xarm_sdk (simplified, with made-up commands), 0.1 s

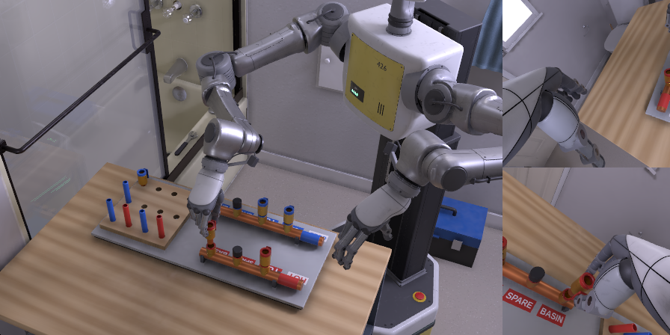R 703 108 144, 0 0 -100, 85 53 0, 18, tips 15 26 134, 16 72 135, 7 48 68, -11 46 60. L 525 457 304, 0 0 -100, -100 0 0, 104, tips 9 10 133, 25 -112 135, 6 -113 135, -11 -113 131. Base. Camera 1162 1071 1230, -39 -66 -64, -86 52 0
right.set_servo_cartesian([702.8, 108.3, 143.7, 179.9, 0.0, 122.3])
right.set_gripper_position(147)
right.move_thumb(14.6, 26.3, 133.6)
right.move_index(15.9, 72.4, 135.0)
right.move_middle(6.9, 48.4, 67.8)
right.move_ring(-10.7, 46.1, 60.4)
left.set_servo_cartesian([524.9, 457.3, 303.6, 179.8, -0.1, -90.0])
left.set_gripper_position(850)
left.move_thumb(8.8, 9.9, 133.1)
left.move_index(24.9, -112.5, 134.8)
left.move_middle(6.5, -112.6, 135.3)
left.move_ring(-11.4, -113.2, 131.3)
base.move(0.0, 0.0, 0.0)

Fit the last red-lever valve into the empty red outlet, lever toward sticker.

right.set_servo_cartesian([701.5, 107.7, 140.5, 179.2, -1.2, 121.8])
right.set_gripper_position(26)
right.move_thumb(18.5, 66.4, 116.7)
right.move_index(23.9, 33.1, 116.0)
right.move_middle(6.9, 48.4, 67.7)
right.move_ring(-10.7, 45.7, 60.3)
left.set_servo_cartesian([524.8, 457.0, 303.7, 179.9, -0.1, -90.0])
base.move(0.1, -0.1, 0.0)
